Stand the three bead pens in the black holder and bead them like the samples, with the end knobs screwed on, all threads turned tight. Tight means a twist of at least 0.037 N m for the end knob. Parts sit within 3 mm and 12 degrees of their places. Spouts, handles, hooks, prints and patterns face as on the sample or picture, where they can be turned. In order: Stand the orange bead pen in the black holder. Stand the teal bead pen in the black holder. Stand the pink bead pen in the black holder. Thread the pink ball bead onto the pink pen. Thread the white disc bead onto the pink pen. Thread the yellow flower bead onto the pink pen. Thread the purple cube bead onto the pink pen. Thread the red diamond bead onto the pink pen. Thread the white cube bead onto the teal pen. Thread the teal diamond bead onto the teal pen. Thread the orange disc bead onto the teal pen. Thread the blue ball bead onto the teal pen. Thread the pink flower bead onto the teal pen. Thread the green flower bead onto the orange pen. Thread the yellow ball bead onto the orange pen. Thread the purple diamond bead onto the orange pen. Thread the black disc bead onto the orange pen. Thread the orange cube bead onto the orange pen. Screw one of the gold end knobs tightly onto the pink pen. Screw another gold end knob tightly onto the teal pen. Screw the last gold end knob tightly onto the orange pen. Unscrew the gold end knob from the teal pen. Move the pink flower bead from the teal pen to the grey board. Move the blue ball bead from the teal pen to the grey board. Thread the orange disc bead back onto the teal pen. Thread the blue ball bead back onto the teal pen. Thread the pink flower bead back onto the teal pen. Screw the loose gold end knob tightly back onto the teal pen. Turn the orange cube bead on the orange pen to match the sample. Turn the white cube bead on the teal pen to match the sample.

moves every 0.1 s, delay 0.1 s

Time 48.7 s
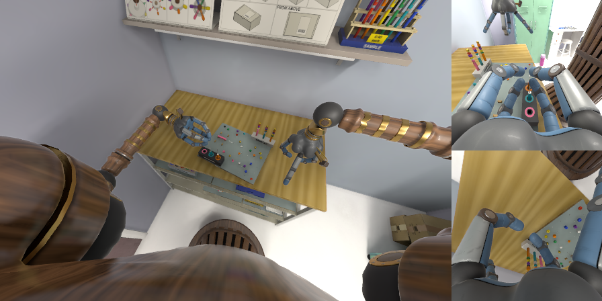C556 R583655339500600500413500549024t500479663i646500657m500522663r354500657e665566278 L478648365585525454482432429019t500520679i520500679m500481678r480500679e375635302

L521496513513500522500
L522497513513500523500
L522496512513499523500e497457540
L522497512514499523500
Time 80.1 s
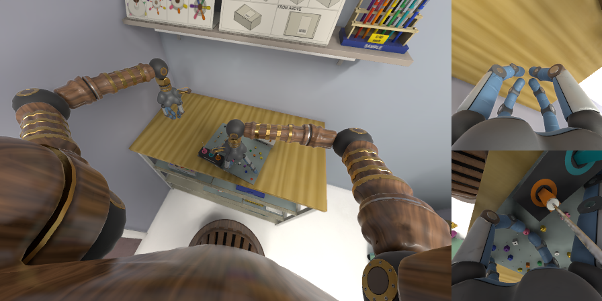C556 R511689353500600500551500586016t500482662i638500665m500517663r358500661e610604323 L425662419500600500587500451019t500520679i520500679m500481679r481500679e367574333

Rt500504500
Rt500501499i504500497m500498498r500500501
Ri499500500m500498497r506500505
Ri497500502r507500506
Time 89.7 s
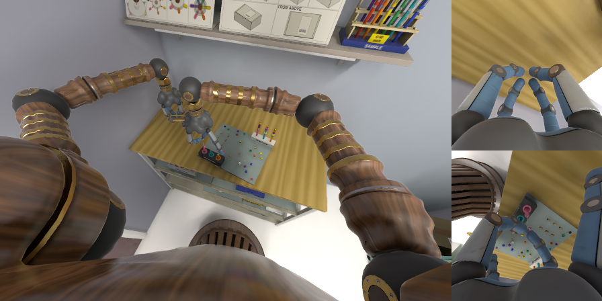C557 R471650363500600500564500577006t500487663i635500667m500513663r368500668e573584340 L425662419500600500587500451019t500520679i520500679m500481679r481500679e367574333

R502512500i497500502
R501508498
R501506498
R501507499
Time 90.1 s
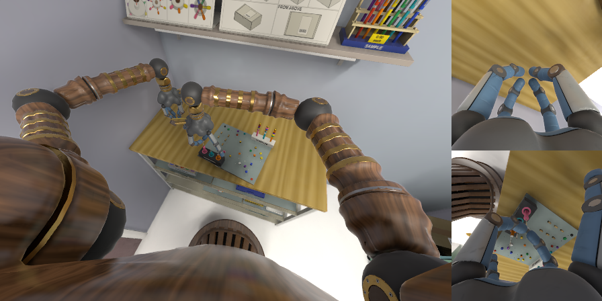C557 R471655364500600500564500577006t500487663i632500668m500513663r368500668e573587340 L425662419500600500587500451019t500520679i520500679m500481679r481500679e367574333

R501511499
R501516499
R501518498e498507498
R501516498m500498498
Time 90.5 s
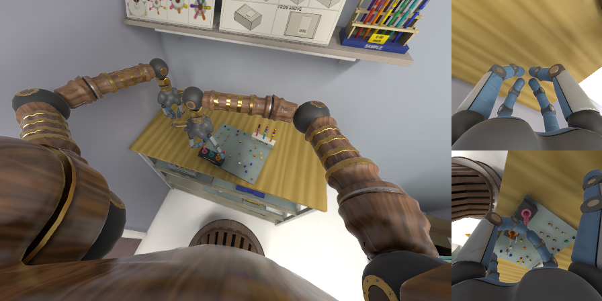C557 R471662364500600500564500577006t500487663i632500669m500513663r368500668e573590339 L425662419500600500587500451019t500520679i520500679m500481679r481500679e367574333

R501509499t500501499m500499499
R501504499t500499500m500501500
Rt500498500m500501500
Rt500497500m500502500
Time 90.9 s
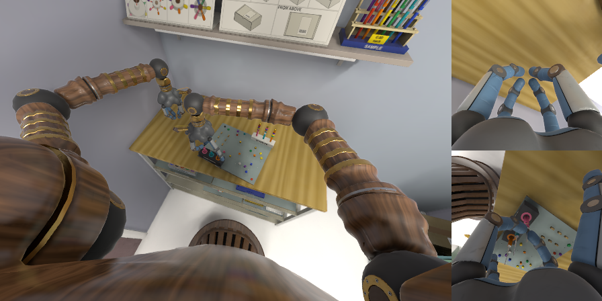C557 R472666364500600500564500577006t500487663i632500669m500513663r368500668e573592338 L425663419500600500587500451019t500520679i520500679m500481679r481500679e367574333

Rt500494500i506500496m500506500r494500496
Ri510500493r490500493
Ri511500491r489500492
R500497498i508500493r492500493
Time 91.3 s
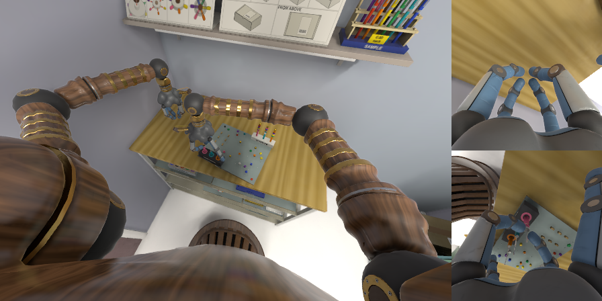C557 R472666364500600500564500577017t500482663i639500664m500518663r361500664e573592338 L425663419500600500587500451019t500520679i520500679m500481679r481500679e367574333

R500486498t500499500i504500496m500502500r495500496
R502473499t500499500r497500497
R508463499i505500496e505483504
R515461498r499500499e512479504
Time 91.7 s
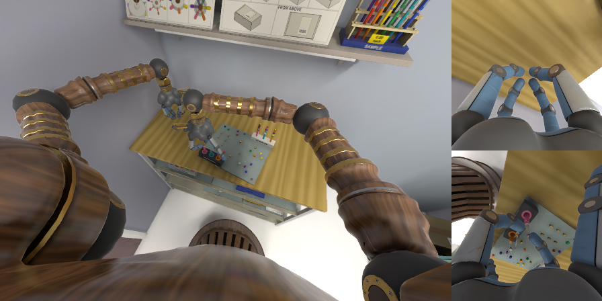C557 R472658364500600500564500577020t500480663i640500663m500520663r355500658e575587339 L425663419500600500587499451019t500520679i520500679m500481679r481500679e367574333

R527474497i505500496e523487500
R540489496i504500496e534498495
R552497495e545503490
R559499495e551503486
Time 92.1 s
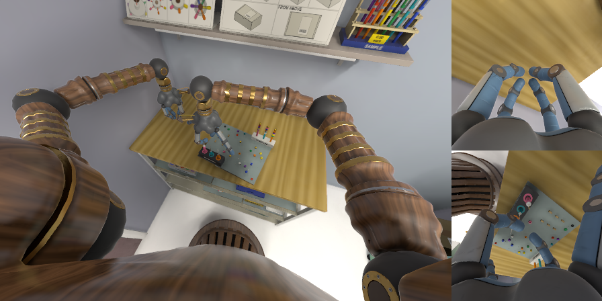C557 R486648363500600501564500577021t500480663i645500659m500520663r354500657e591584337 L425662419500600500587499451019t500520679i520500679m500481679r481500679e368574333

R561499495e552504482
R560500495e551503479
R560504495e550503476
R559509495e546505474
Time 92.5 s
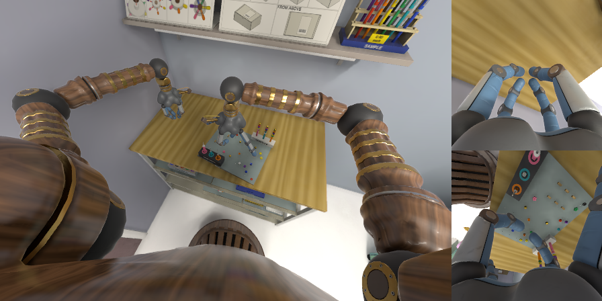C557 R512648361499600501564500577021t500480663i646500657m500520663r354500657e615585328 L425662419500600500587500451019t500520679i520500679m500481679r481500679e367574333

R556518495e542508472
R553527495e537513470
R548536496e530517471
R542541496e526518472
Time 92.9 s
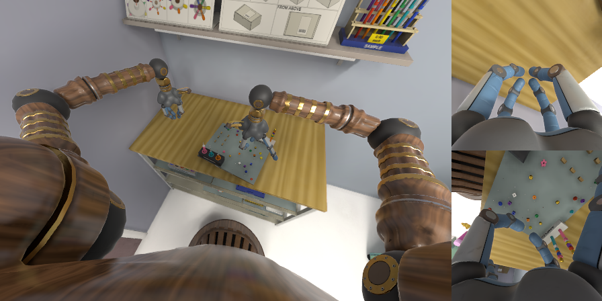C556 R537658360500600500564500577021t500480663i646500657m500520663r354500657e633591314 L425663419500600500587500451019t500520679i520500679m500481679r481500679e367574333

R536545497e519520475
R530544497e513520478
R520537497e506517485
R510527498e501512493
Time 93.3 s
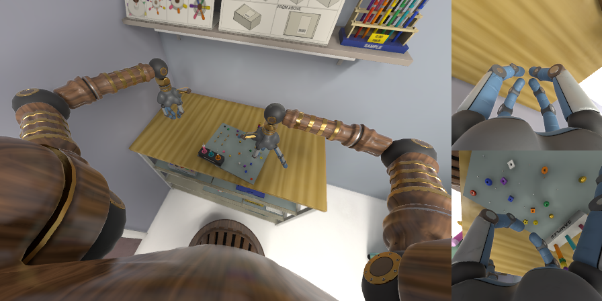C556 R551678359500600500564500577021t500480663i646500657m500520663r354500657e640599304 L425662419500600500587500451019t500520679i520500679m500481679r481500679e367574333

R504514499
hold
hold
R500499498
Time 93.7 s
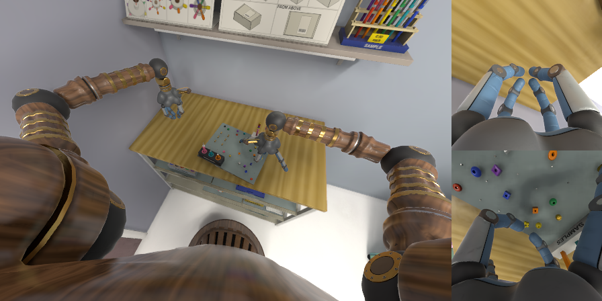C556 R553683359500600500564500577021t500480663i646500657m500520663r354500657e640600303 L425662419500600500587500451019t500520679i520500679m500481679r481500679e367574333

hold
hold
R500506498
R500512498
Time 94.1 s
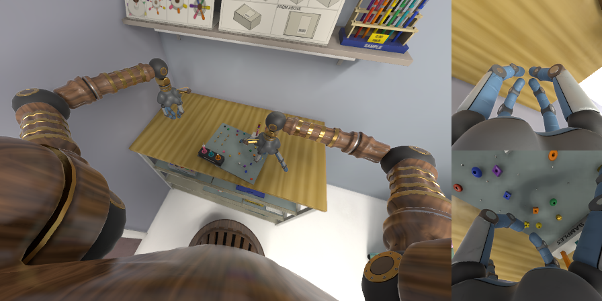C556 R553684359500600500564500577021t500480663i646500657m500520663r354500657e640601303 L425662419500600500587500451019t500520679i520500679m500481679r481500679e367574333

R500511498
R501508499t500503500m500497500
R501505499t500505500m500495500
Rt500505500m500495500
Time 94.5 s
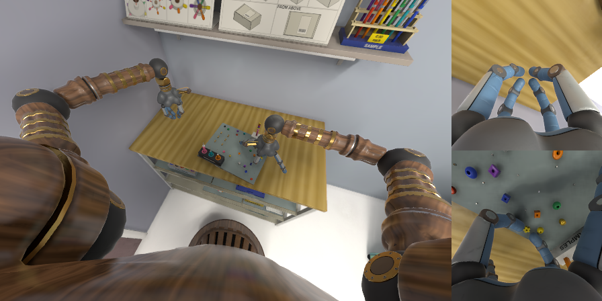C556 R553688359500600500564500577019t500481663i646500657m500520663r354500657e639604302 L425662419500600500587500451019t500520679i520500679m500481679r481500679e367574333

Rt500505500m500494500
Rt500502499i498500502m500497498r502500502
R501500499t500502498i494500505m500497497r507500506
Rt500503498i493500506m500496497
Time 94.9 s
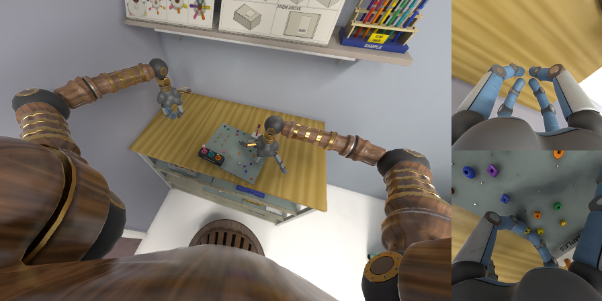C556 R552688359500600500564500577009t500486663i645500658m500515663r355500658e639604302 L425662419500600500587500451019t500520679i520500679m500481679r481500679e367574333

R500498499i492500506m500497499r507500506
R497486499t500502500i493500506r506500504
R491471499i493500505r505500504e497486511
R480457500501501500500e491480519
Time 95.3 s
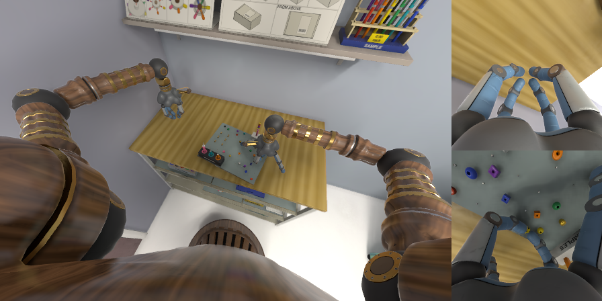C556 R551684359500600500564500577008t500487663i637500665m500515663r364500665e639601304 L425662419500600500587500451019t500520679i520500679m500481679r481500679e367574333

R469450501500502500500i498500502r504500502e483480526
R461450502500502500500i498500501r502500501e474483531
R456454502500502500500e467483534
R451460502500502500500t500502498i501500499r501500501e462483535
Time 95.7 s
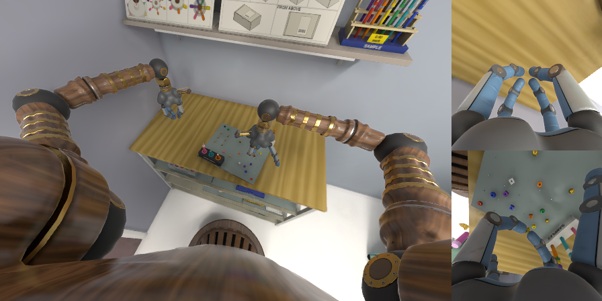C556 R537663360500600501566499575008t500487663i632500668m500514663r367500668e629592317 L425663419500600500587500451019t500520679i520500679m500481679r481500679e367574333

R446467503500503500500i500500499e455486535
R442477503500504500500e449491533
R439487502500503500500e446496529
R437494503500503501500e444498525
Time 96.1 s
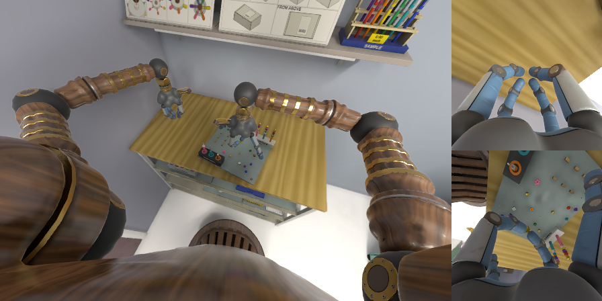C557 R512651361501600500570499571008t500487663i631500668m500514663r368500669e607587331 L425662419500600500587500451019t500520679i520500679m500481679r481500679e367574333

R437498503500503501500e442499521
R438500503501503501500e441500517
R441500503501503501500e444499513
R453499502501503501500e455499508
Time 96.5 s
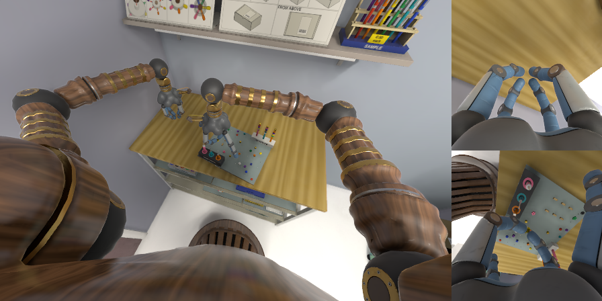C557 R483650363501600500573500568008t500487663i631500668m500514663r369500669e581586339 L425663419500600500587500451019t500520679i520500679m500481679r481500679e367574333

R468499501501502501500e468500504
R485500500e484499502
Re497501500
hold
